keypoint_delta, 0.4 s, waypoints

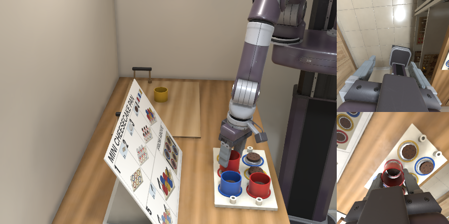R 187 660 947, -8 99 8, 72 0 70, 57. L 662 500 827, 0 100 0, -95 0 32, 94. Base. Camera 1594, 0 47 88, 100 0 0

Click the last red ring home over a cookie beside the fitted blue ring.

R501516502506499506493499493 L500500500 B500500500
